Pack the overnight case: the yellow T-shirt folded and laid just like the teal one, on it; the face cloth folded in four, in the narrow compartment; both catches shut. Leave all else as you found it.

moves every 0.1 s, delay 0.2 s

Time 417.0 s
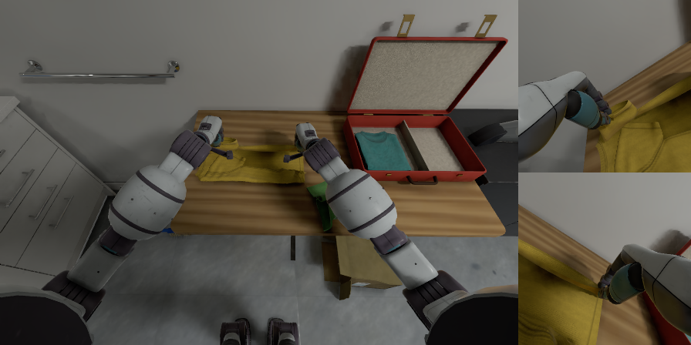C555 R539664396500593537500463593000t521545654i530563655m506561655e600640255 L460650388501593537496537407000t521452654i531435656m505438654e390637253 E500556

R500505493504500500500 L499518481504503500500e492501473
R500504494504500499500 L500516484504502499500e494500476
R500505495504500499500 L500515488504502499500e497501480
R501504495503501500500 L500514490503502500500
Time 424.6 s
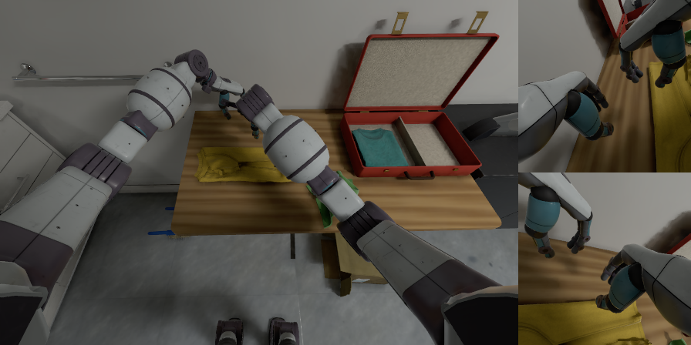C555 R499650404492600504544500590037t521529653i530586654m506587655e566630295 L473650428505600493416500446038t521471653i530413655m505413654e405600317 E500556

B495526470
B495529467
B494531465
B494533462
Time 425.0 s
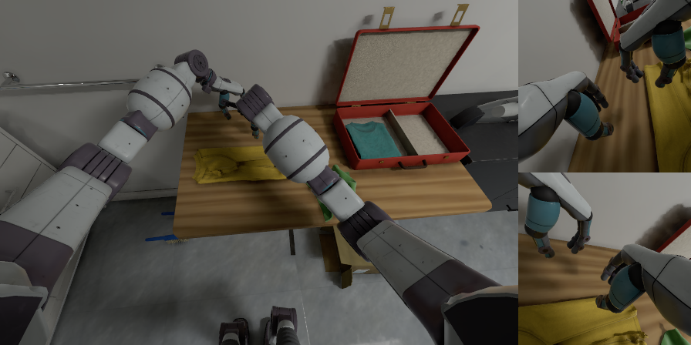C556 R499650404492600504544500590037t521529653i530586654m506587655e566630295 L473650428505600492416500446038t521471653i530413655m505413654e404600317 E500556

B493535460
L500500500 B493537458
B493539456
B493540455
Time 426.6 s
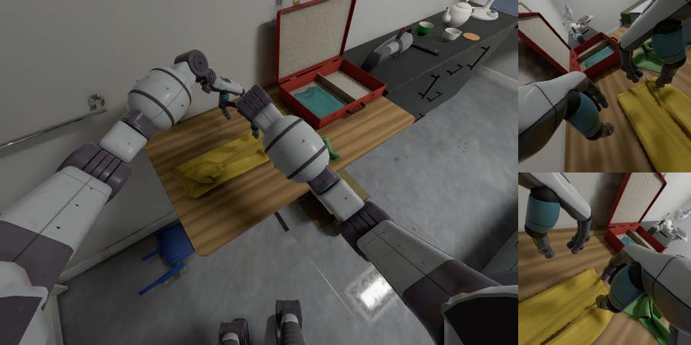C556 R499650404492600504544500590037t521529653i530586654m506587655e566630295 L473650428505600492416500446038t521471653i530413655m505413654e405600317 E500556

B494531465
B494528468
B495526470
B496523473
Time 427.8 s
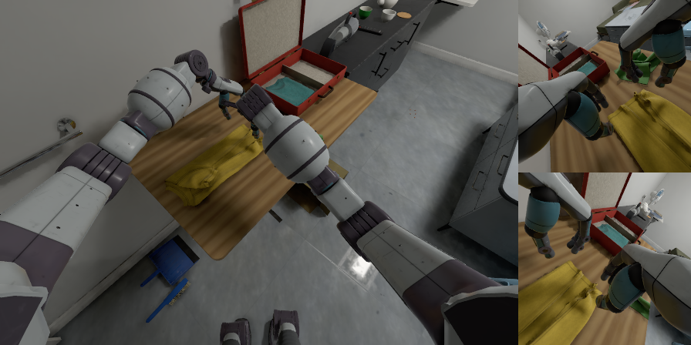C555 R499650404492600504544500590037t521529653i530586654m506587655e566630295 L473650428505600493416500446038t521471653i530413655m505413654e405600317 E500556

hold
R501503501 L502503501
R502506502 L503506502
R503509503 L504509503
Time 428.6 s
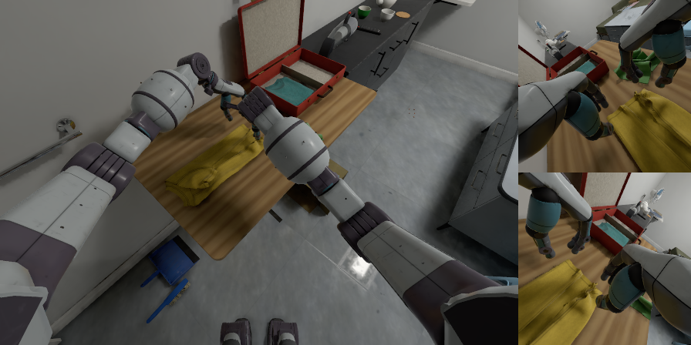C556 R500653405492600504544500590037t521529653i530586654m506587655e567630295 L475653429505600492416500446038t521471653i530413655m505413654e407600317 E500556

R503513504 L504514503
R502515503 L504514503
R502516502499500500500 L504515502501500501500
R502515502 L503515501
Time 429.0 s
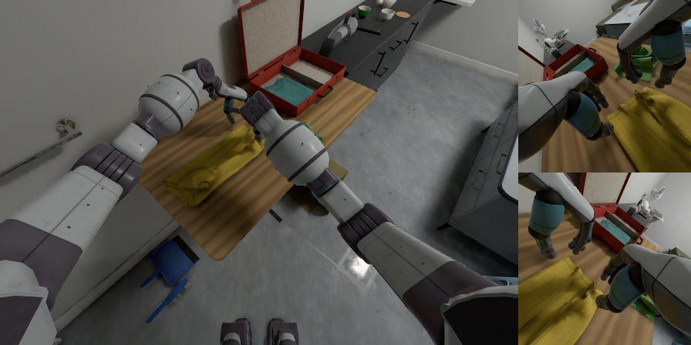C555 R502659407493600504544499590037t521529653i530586654m506587655e566631294 L477659430504600493416500446038t521471653i530413655m505413654e411601318 E500556

R501514502 L502515501
R501514501 L502515501
R501514500e503501498 L502515500
R501512500 L501513500
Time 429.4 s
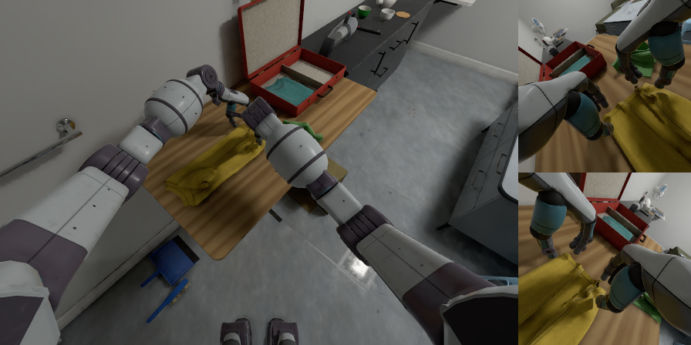C556 R502665408493600503544500590037t521529653i530586654m506587655e566632293 L478665431503600494416500446038t521471653i530413655m505413654e414602318 E500556

R501511501 L500512500
R499510500 L500510500
R499508500 L500509500t500499500
R500505500 L500505500
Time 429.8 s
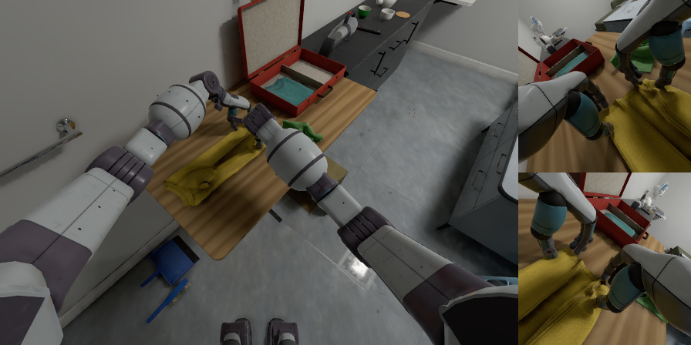C556 R503670408494600503544500590037t521529653i530586654m506587655e566632292 L478670431503600494416500446038t521471653i530413655m505413654e416604318 E500556

hold
Ri500501500
hold
hold
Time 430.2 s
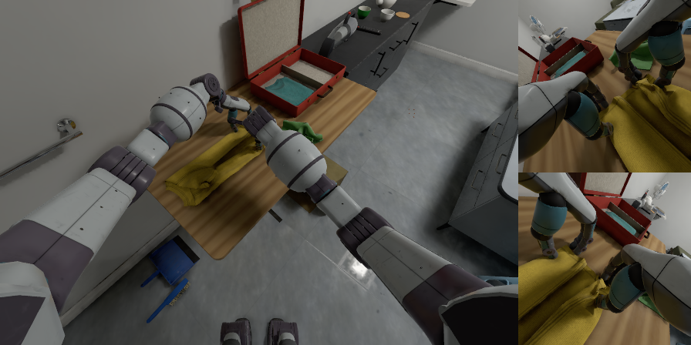C555 R503672408493600503544500590037t521529653i530586654m506587655e566633292 L478672431503600494416499446037t521471653i530413655m505413654e417604319 E500556

R500503500 L500504501
R500504500
L501504500
R500504501
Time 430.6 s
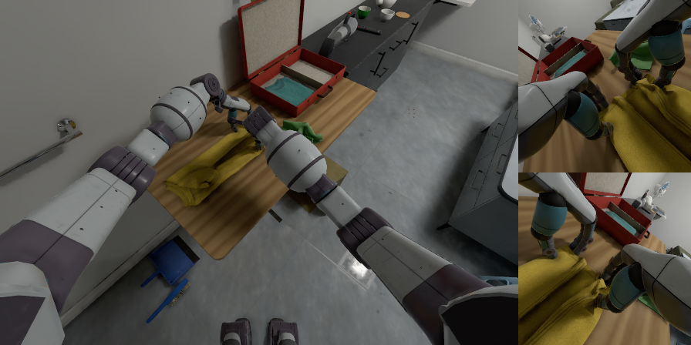C555 R503672408493600503544500590037t521529653i530587654m506587655e566633292 L478672431503600494416499446037t521471653i530414655m505413654e417604319 E500556

hold
hold
L500504501i500499500
R500504500t500503500i500497500m500497500 L499504501t501496500i500503500m500503500
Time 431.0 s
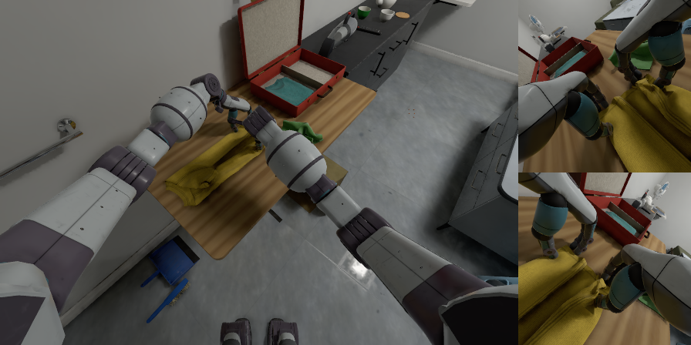C555 R502672408493600503543500590037t521530653i530587654m506587654e566633292 L478672431503600494416499446037t521471653i530414655m505413654e418604319 E500556

R499504499t500504500i500496500m500495500 L498504500t501494500i500505500m500505500
R499504498t500504500 L497504499
R499504498t500504500i500496500m500495500 L497504498t500494500i500505500m500505500
R499504498t500504500i500496500m500495500 L498505499t500495500i500505500m500505500
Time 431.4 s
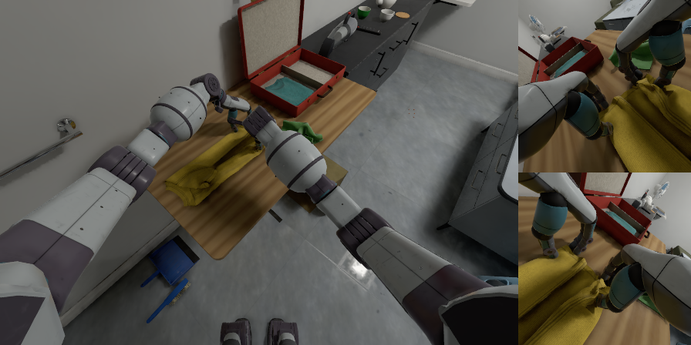C555 R502672408493600503543500590034t521531653i530585654m506584654e566633292 L478672431503600494416499446034t521470653i530416655m505416654e417604319 E500556

R499504497i500496500m500495500 L498505499t500495500i500505500m500505500
R499504497t500503500i500495500m500495500 L497505499t500495500i500505500m500505500
R499504497t500503500i500495500m500495500 L496505498t501494500i500505500m500505500
R499504498i500495500m500495500 Lt501494500i500505500m500505500
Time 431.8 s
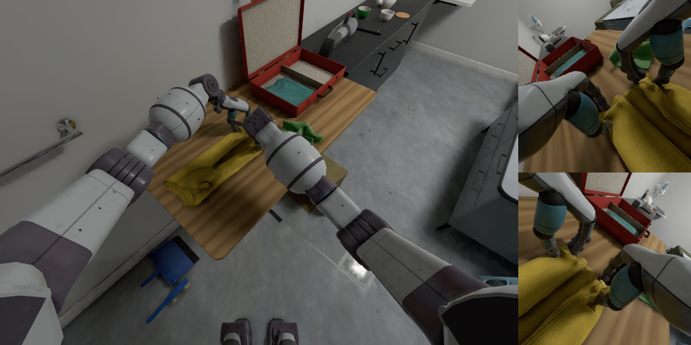C555 R502672407493600503543500590023t521536653i530581655m506578655e566633291 L477672431503600494416499446023t521465654i530422655m505422654e416604318 E500556

Rt500502501i500495500m500495500 Lt501494500i500506500m500505500
Rt500502501i500495500m500495500 Lt500494500i500506500m500505500
Rt500503501i500495500m500495500 Lt500499500i500506500m500505500
Rt500505500i500494500m500495500 Li500507500m500506500
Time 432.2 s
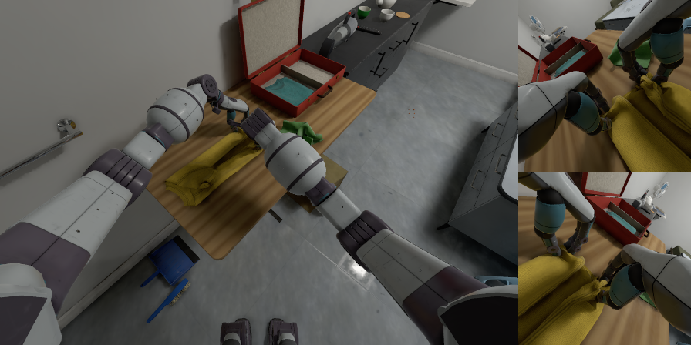C555 R501672406493600503544500590014t521540653i530576655m506572655e566634291 L476672430503600494416499446012t521460654i530427655m505428655e415605317 E500556

Rt500506500i500494500m500495500 Lt500500499i500507500m500506500
Rt500507500i500494500m500495500 Li500508499m500506499
Rt500507499i500493499m500494499 Lm501506499
Rt500501499i500493499 Lt501491498i500505498m501502498
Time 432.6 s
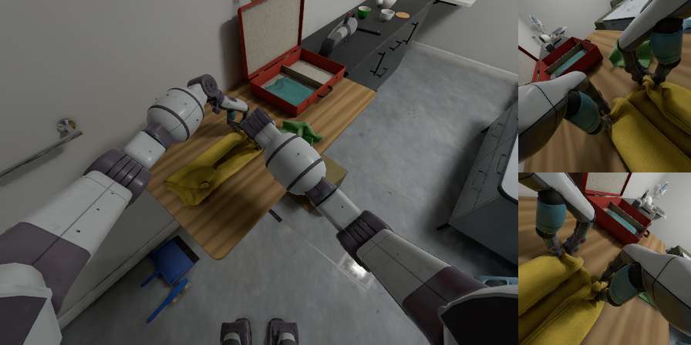C555 R501672406493600503543500590005t521543654i530570655m506567655e566634291 L476672430503600494416499446007t521460654i530434656m505433655e415605317 E500556

Rt500503499i500494499m500499499 Lt501485497i500507497m501503498
Rt501509498i499495498m500498499 Lt502481495i499509496m500503497
Rt501515496i499493497m500497498 Lt502481495m500504498
Rt502519494i499491495m500495497 L499505500
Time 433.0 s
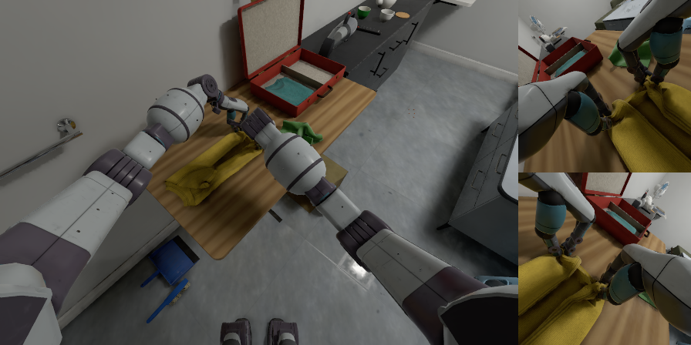C555 R501672406493600503543500590000t521544654i530565655m506562655e566634291 L476672430503600494416499446002t521460654i530439654m506436654e415605317 E500556

Lt502481495m500504499
Rm501496498 Li500508497
Ri499489496
R501503500500500499500 L499503500i500509496m501504498
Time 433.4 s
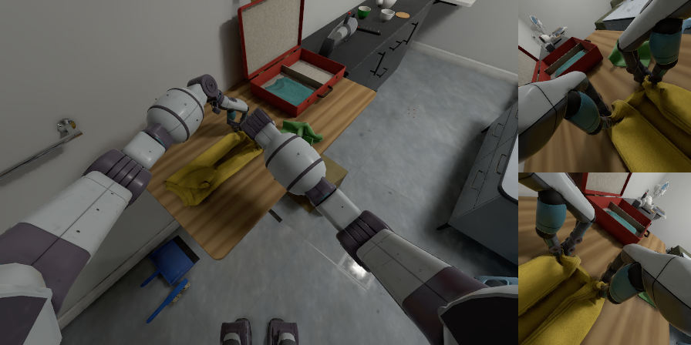C555 R501672406493600503543500590000t522548653i530566655m505562653e566634291 L476672430503600494416499446001t521460654i529440654m506437654e415605317 E500556

R500497500501500499500 L499498500501500499500t502481494
R500490499502500498500i500489496 L498491499502500498500
R498483497502500498500 L497484497503500497500
R496479495502500497500 L496479495503500497500
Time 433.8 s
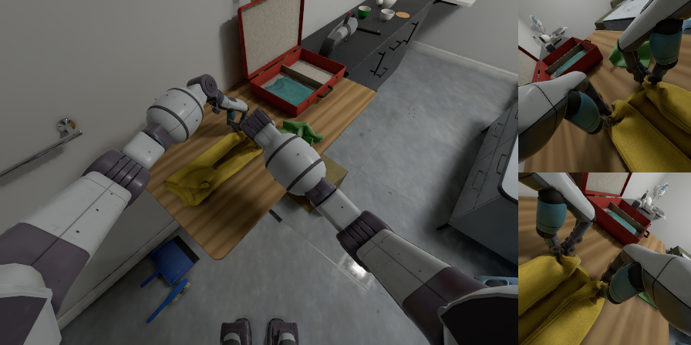C555 R501671405494600504543500590000t521548653i529566655m506562654e566634290 L476671429503600494416500446000t521459654i530440654m506438654e414605316 E500556

R495479493502500497500 L494479493502500498500
R494479493502500497500e501497504 L494478493502500498500e481499492
R492478491502500498500 L492477491502500497500e478499491
R491477490502500498500 L491477489502501497500
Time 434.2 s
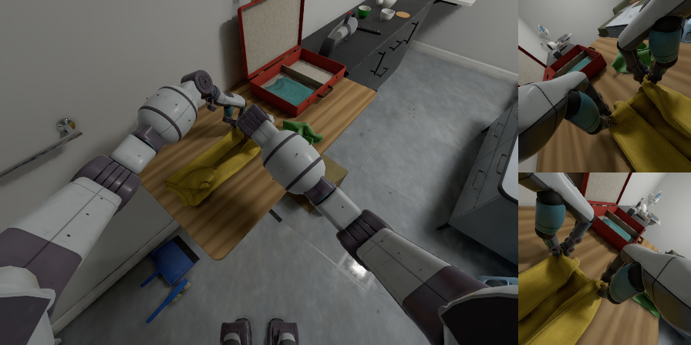C555 R500663404497600507543495590000t522548653i530566655m506562654e566633291 L475663428507600499416505446000t521459654i530440654m506438654e408606313 E500556

R489477487502500497500 L489479487502501497500
R488478486502500497500 L488479486502500497500
R487480485503500497500 L487480485502500497500
R487482485502500497500 L486482485502500497500
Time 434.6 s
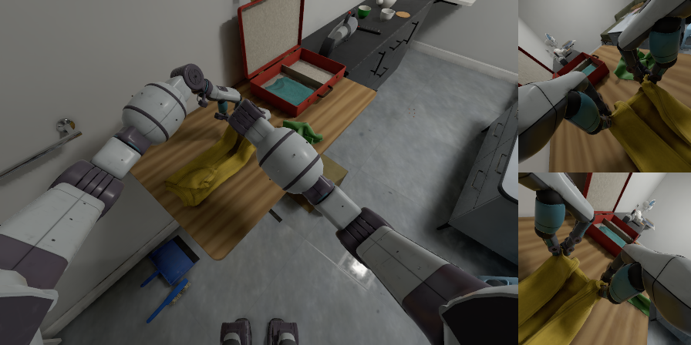C556 R496653400500599511543490590000t522548653i530566655m506562654e565633292 L471653424510599502416510447000t521459654i530440654m506438654e398606308 E500556

R486484485502500497500 L486485485502500497500
R486486485502500498500e494499503 L487486485502500498500
R486488485502500498500 L487488485502500498500m500504498
R488489486502500498500 L487489486502500498500
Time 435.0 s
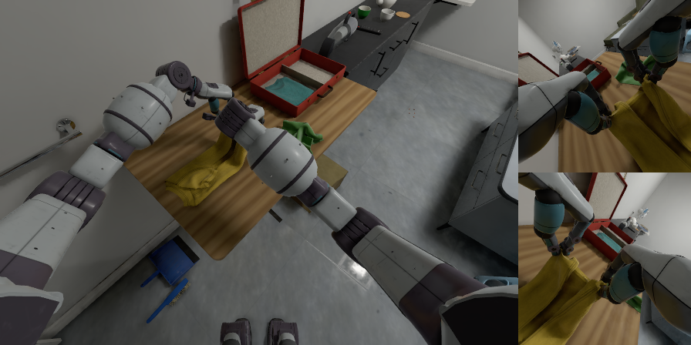C556 R491645394504599515543485589000t522548653i530566655m506562654e562633292 L466645418514599506416515447000t521459654i530440654m506438654e389607302 E500556

R489491487501500498500 L489492487501501498500
R491495489501500498500 L491494489501501498500
R495497495 L495497494
hold
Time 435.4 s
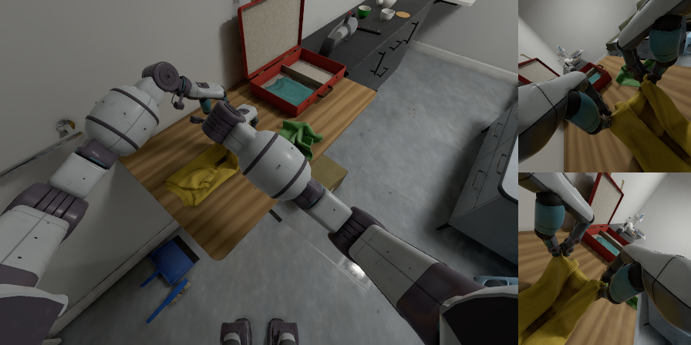C555 R486640388506598518542481589000t522548653i530566655m506562654e560633293 L461640412516598510417519448000t521459654i530440654m506438654e382607296 E500556

R500501500
hold
hold
hold
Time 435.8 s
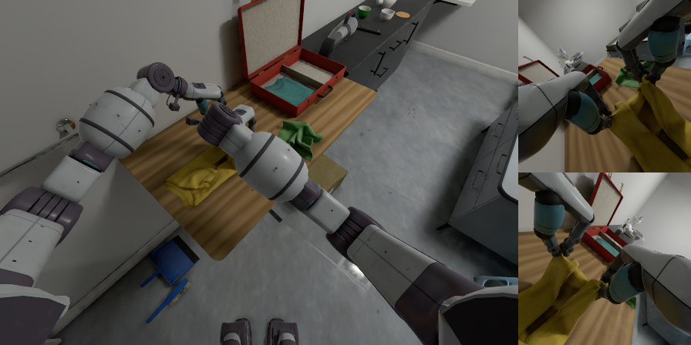C556 R485639387508598519542480588000t522548653i530566655m506562654e559633293 L459639411518598510417520448000t521459654i530440654m506438654e380608294 E500556

hold
hold
R495499495 L495499495
R491496490501500499500 L490496490501500499500
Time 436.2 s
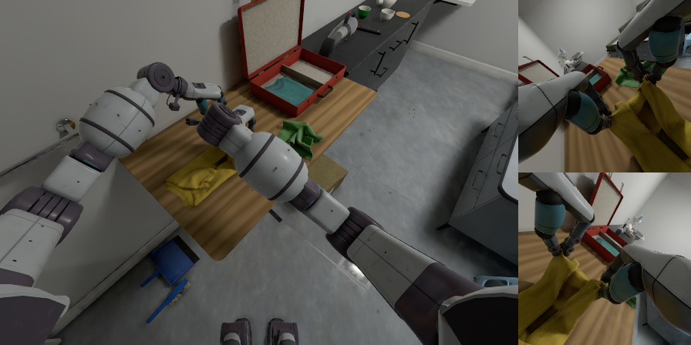C555 R485639387507598519542480589000t522548653i530566655m506562654e559633293 L459639411518598510417520448000t521459654i530440654m506438654e380608294 E500556

R487494486 L486494487
R486493484502500498500 L486493485502500498500
R485494483502500498500 L484494484502500498500
R484496482502500498500e491500500 L484496482502500498500
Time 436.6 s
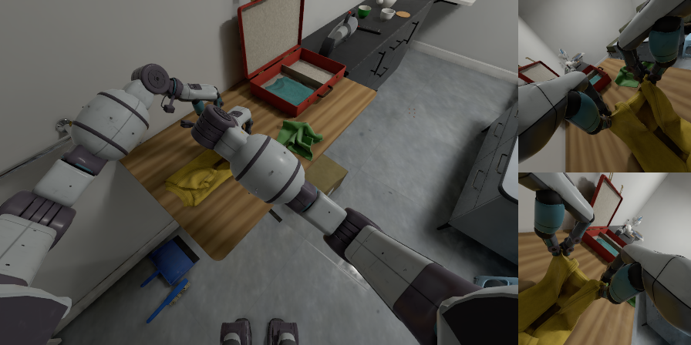C556 R482637383508598520542479588000t522548653i530566655m506562654e557633292 L456637407518598511417521448000t521459654i530440654m506438654e376607290 E500556

R482496481502500498500 L482497481501500498500
R481496480502500498500 L481497480502500498500
R480499478502500498500 L480499479502500498500
R480500477502500497500 L479500478502500498500
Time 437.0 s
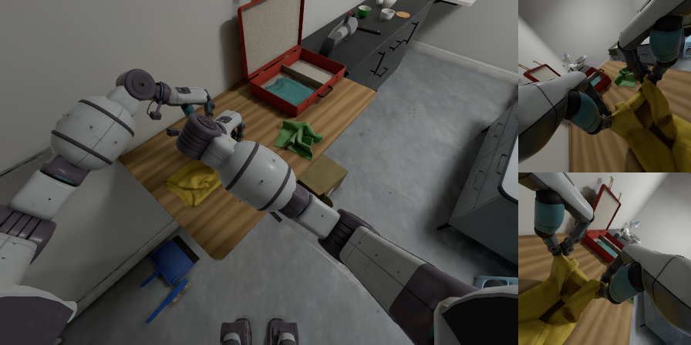C556 R475635376511597523541474588000t522548653i530566655m506562654e553634291 L449635400521597514418525449000t521459654i530440654m506438654e369607282 E500556

R479502476502500497500 L479503477502500497500
R479505476502500497500e486503495 L478506476502501497500
R478509476502500498500e487503494 L478509476502501497500
R478511476503500497500 L479510476503500497500e482495467
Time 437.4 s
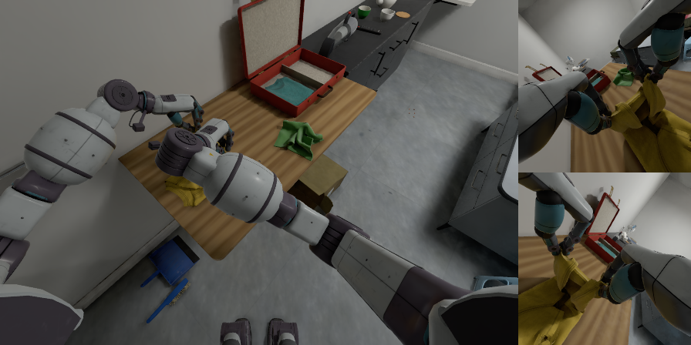C556 R467635367514595526540470587000t522548653i530566655m506562654e547635289 L441635392524596518419529450000t521459654i530440654m506438654e361607270 E500556

R479512476503500497500e484507487 L479512477503500497500
R480513477503500497500e485506489 L479514477503500497500
R481515478502500498500e487504492 L481516478502500497500
R482516480502500498500e489503492 L482516480502500497500
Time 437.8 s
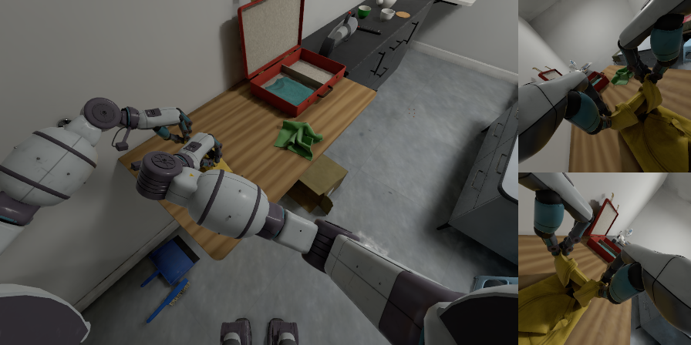C556 R458639357517594531539465585000t522548653i530566655m506562654e542637286 L432639382527594522420535451000t521459654i530440654m506438654e353605256 E500556

R483520480502500498500e488504489 L483519481502501498500
R484521482502500498500 L484521482502501498500t502481495
R485521484502500498500 L486521483502500498500
R486521485502500498500e492502493 L487522485502500498500
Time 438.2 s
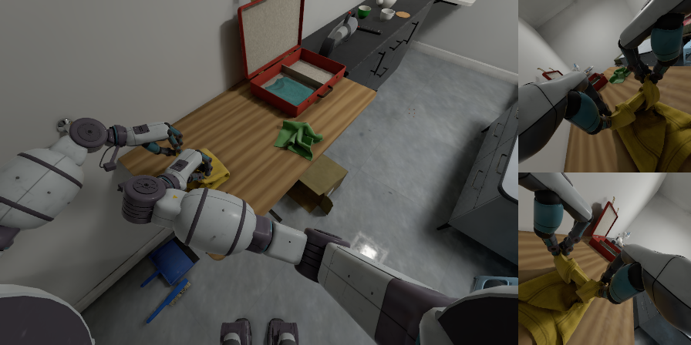C556 R451646348520592534538461584000t522548653i530566655m506562654e537639282 L424646373531592525421539453000t521459654i530440654m506438654e350605244 E500556

R488520486502500498500e494501497 L488521487
R491519489e495501496 L490520489501500499500
R492520490501500499500 L492520490501500499500t502481494
R493518492 L493518492501500499500
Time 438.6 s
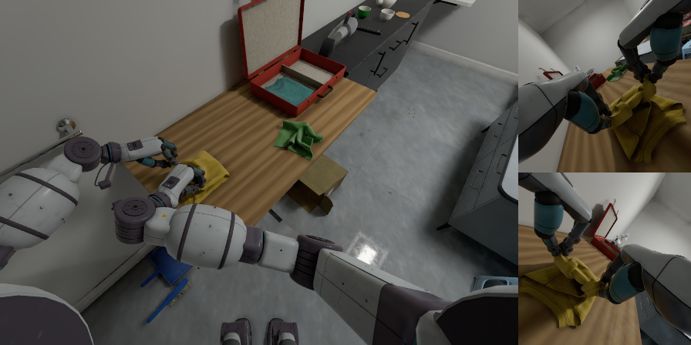C555 R445654343523590537536457583000t522548653i530566655m506562654e533640279 L419654367533590528422543454000t521459654i530440654m506439654e351608236 E500556

R493517492 L494517493501500499500
R495515494501500500500 L495515494
R497509497 L497509497
hold
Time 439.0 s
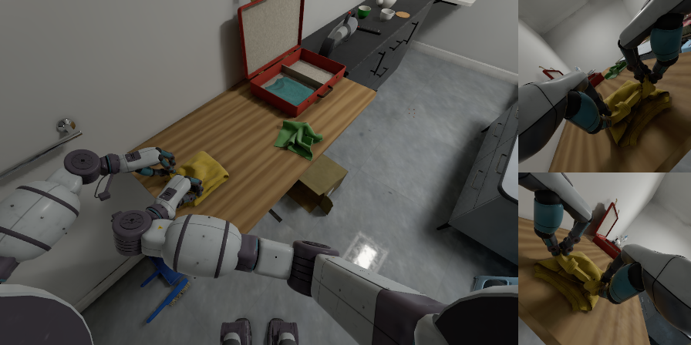C555 R442662339524589538536456582000t522548653i530566655m506562654e531641275 L416662364535589529423545455000t521459654i530440654m506439654e353611231 E500556

hold
hold
hold
hold
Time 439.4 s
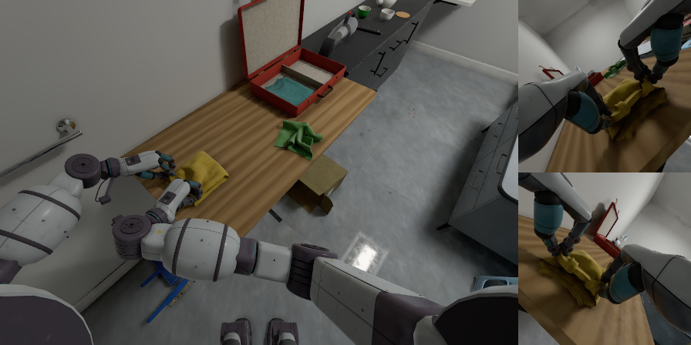C556 R441664338524589539536455582000t522548653i530566655m506562654e530642274 L415664363535589529423545455000t521459654i530440654m506439654e354612229 E500556

hold
hold
hold
R500502500 L500502501
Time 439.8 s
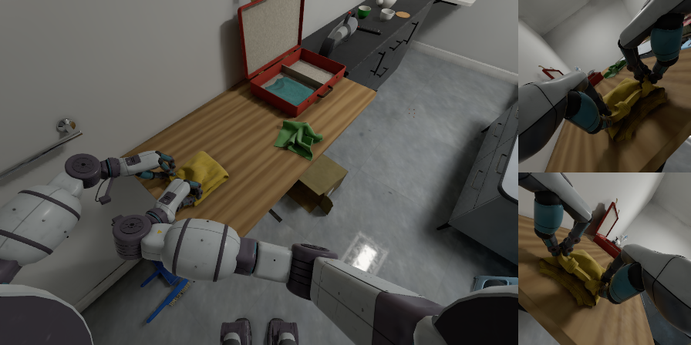C556 R441664338524589538536455582000t522548653i530566655m506562654e531642274 L415664363535589529423545455000t521459654i530440654m506439654e354612230 E500556

R501504500 L501504501
R501506501 L501505501
R501505501 L501504501
L500503501
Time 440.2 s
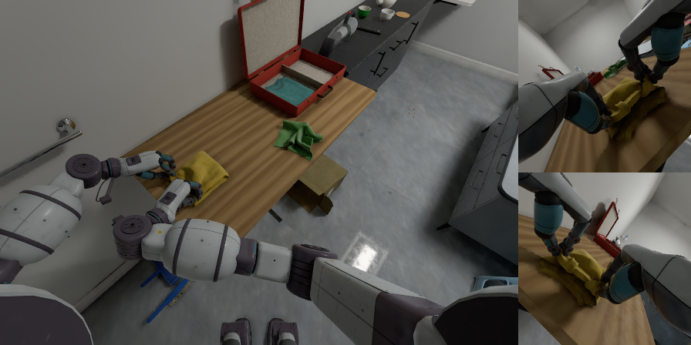C556 R441665338524589538536455582000t522548653i530566655m506562654e531642274 L415665363535589529423545455000t521459654i530440654m506439654e354613230 E500556

R500501500
hold
hold
hold
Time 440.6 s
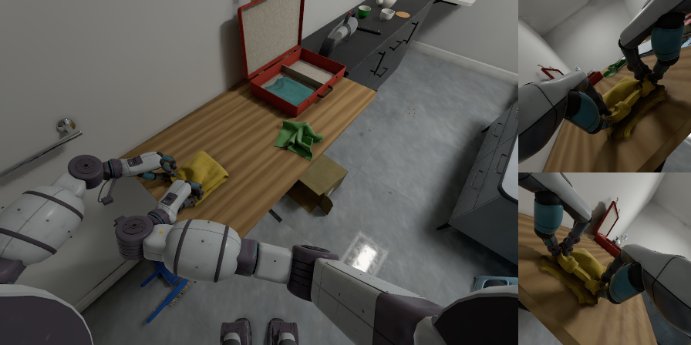C556 R441666338524589539536455582000t522548653i530566655m506562654e531642273 L415666363535589529423545455000t521459654i530440654m506439654e355613230 E500556

hold
hold
R501500500
hold
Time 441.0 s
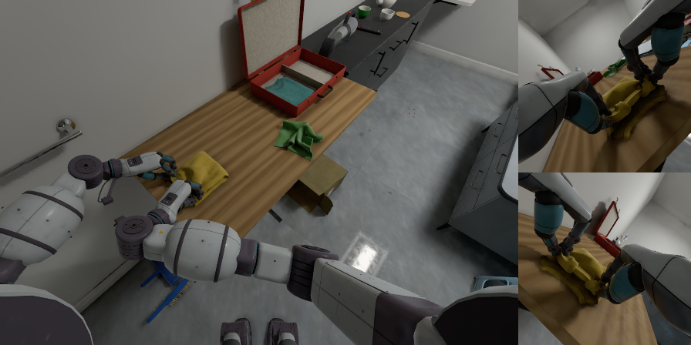C556 R441666338524589538536455582000t522548653i530566655m506562654e531642274 L415666363535589529423545455000t521459654i530440654m506439654e355613230 E500556

hold
hold
R499500500t501512496i499492497m500499499 L500500499t502484495i499506498m500501499
Rt500499499i500504500m499510501 L499499499t501496498i500490503m500490501
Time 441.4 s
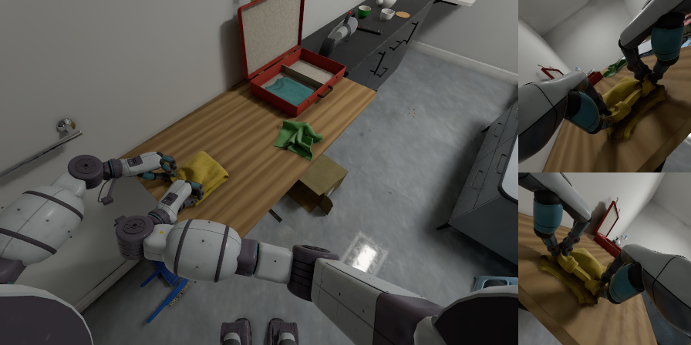C556 R442666338524589538536455582000t522548653i530566655m506562654e531642273 L415666363535589529423545455000t521459654i530440654m506439654e355613230 E500556

R499499499t500485500i500518501m500518501 Lt501509499i500478501m500482501
R500498499t500479500i500521500m500522501 L499498500t501515500i500475500m500478501
R500498499499500500500t500480501i500519500m500515500 Lt500517500i500478498m500484500
R500498500t500490500i500509499m500511500e500498505 L500498500t500509500i500488499m500488500
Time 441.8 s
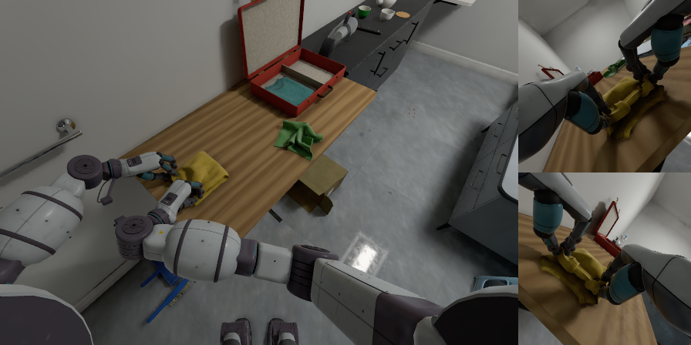C556 R441666338524589538536455582004t522546653i530571655m506570654e531642273 L415666363535589529423545455006t521457653i530431656m506430654e354613230 E500556

R500497500e501497508 L501497500499500501500i500496500m500494500
R500495501499500501500e502496511 L501496500
R501492502497500502500e503495511 L501493501498500502500
R502490502496500503500e504495511 L501490501496500503500
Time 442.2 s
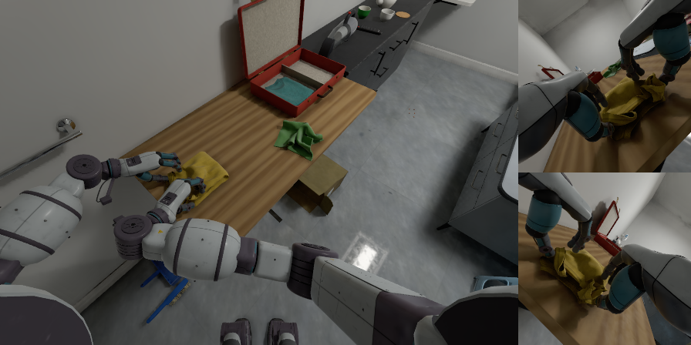C555 R441665338524589538536456582040t522528653i530589655m506588655e531642275 L415665363534590529423544454041t522473653i530411655m506412654e354612230 E500556

R502486503496500504500e503497506 L501485503496500504500
R503485503496500504500e502500501 L503485502495500504500
R503485503495500504500e501501498 L504485503496500504500
R504486504496500504500 L504486504496500504500
